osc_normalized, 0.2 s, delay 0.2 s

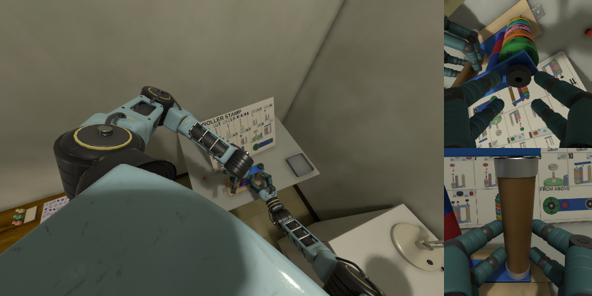R 435 85 71, 50 85 -14, 86 -50 0, 25, tips 19 -21 130, 19 20 130, -19 19 129, -19 -19 130. L 347 158 185, 29 14 -95, -45 90 0, 34, tips 19 25 131, 19 -25 131, -19 -25 131, -19 24 130. Base. Head 39 58. Camera 106 45 787, 41 34 -85, 63 -77 0

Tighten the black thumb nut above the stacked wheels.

[0.000, -0.002, 0.000, 0.000, 0.000, 0.000, 0.83, 0.000, 0.000, 0.000, 0.000, 0.000, 0.000, 0.000, 0.000, 0.000, 0.000, 0.000, 0.000, -0.041, 0.008, -0.001, -0.006, 0.000, 0.688, 0.40, 0.000, 0.000, 0.000, 0.000, 0.000, 0.000, 0.000, 0.000, 0.000, 0.000, 0.000, 0.000, 0.000, 0.000, 0.000, 0.000, 0.000]
